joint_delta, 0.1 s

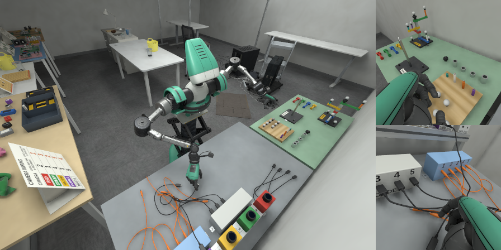R joints 92 76 -99 117 39 -72 117, 526 -357 852, 26 16 -95, 53 -85 0, 43, tips 15 7 120, 15 87 123, 6 44 74, -10 40 66, -21 39 60. L joints 60 116 -55 131 -121 54 -69, 440 470 991, 44 -20 -87, -42 -91 0, 14, tips 17 -27 107, 17 -68 108, 6 -43 74, -10 -40 66, -21 -39 59. Torso joints 215. Base. Camera 837 -708 1748, -57 46 -68, 61 79 2

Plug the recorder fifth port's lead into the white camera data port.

R484569497502509675360486t501510486i500491484m500500500r500500501l500500500 L500500500500500501500499t500500500i500500500m500500500r500500500l500500500 B500500500
